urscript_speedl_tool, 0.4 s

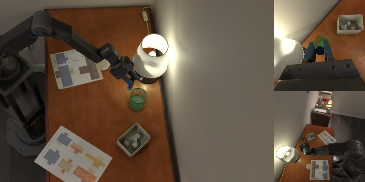R 121 1504 728, 65 60 -46, -58 0 -82, 25. Camera 2462, 9 91 41, 100 -9 0

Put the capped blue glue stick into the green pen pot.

speedl(in_tool([0.039, 0.002, 0.102, 0.00, 0.00, 0.00]), a=5)
rq_move(255)
